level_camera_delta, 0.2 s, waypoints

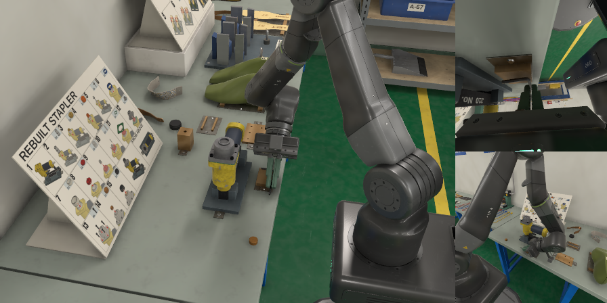R 115 845 934, -14 61 -78, 98 0 -18, 3. Base. Camera 1673, 0 62 78, 100 -1 0

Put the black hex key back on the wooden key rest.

R500506500500500500513 B500500500
